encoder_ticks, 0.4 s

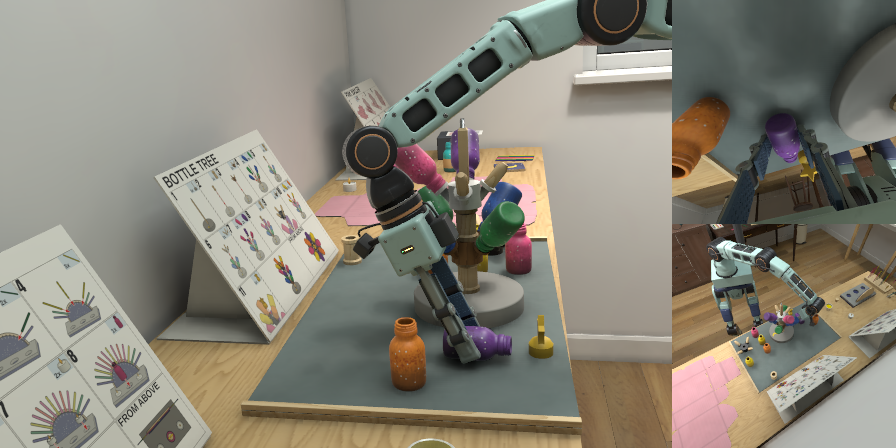R joints -44 75 1 46 11 81 25, 403 436 41, -41 -11 -91, 27 -96 0, 45. Torso joints 413. Base. Camera 58 1218 458, 55 -79 -28, -83 -55 -8
1552,2905,2057,2567,2171,2975,2331,45,413,0,0,2048

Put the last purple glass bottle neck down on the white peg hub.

1553,2895,2058,2578,2172,2972,2330,33,413,0,0,2048
